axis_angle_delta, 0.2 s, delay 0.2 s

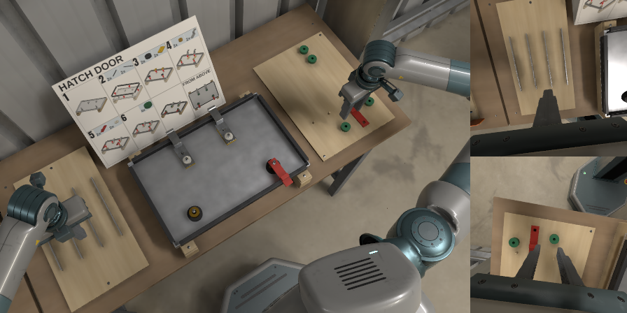R 451 -446 74, 0 0 -100, -2 100 0, 41. L 518 369 137, 0 0 -100, 0 -100 0, 0. Base. Camera 139 155 1169, 31 -20 -93, -53 -85 0

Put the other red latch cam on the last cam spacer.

right position: -1.3 -4.8 -2.4; rotation: -0.88 0.26 0.40 0.4
left position: 0.0 0.0 0.0; gripper: 0.0
base: 0.0 0.0 0.0
